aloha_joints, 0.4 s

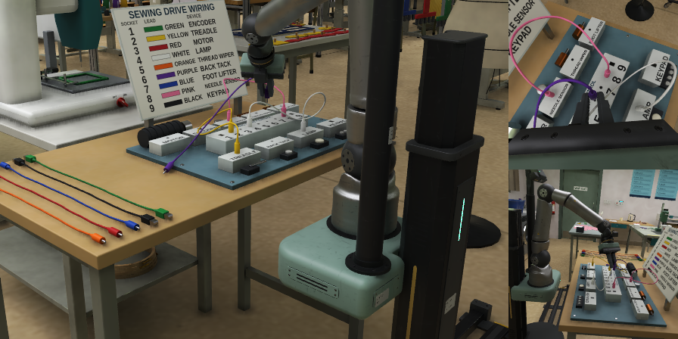R joints 22 0 15 120 -40 45 78, 466 -154 144, 28 -49 -82, -87 -50 1, 13. Torso joints 343. Base. Camera -645 1133 539, 63 -70 -34, -74 -67 1
[0.386, -0.007, 0.266, 2.098, -0.695, 0.793, 1.361, 0.11, 0.343, 0.000, 0.000, 0.000]

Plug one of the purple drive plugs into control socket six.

[0.371, 0.048, 0.270, 2.169, -0.827, 0.721, 1.527, 0.00, 0.343, 0.000, 0.000, 0.000]
